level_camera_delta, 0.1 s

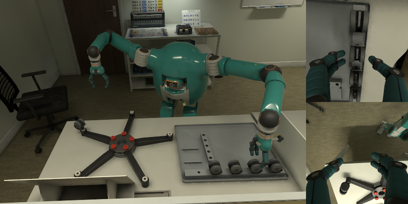R -375 680 1204, 0 100 -1, 100 0 1, 67, tips 0 -43 145, 12 41 147, -12 42 147. L 452 758 629, 7 100 0, 2 0 -100, 55, tips 0 37 146, 12 -36 147, -12 -36 147. Base. Camera 872, -2 56 83, 100 3 0

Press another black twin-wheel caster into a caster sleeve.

R500500500500500500501t500500500i500500500m500500500 L501520500500500500501t500499500i500499500m500499500 B500500500
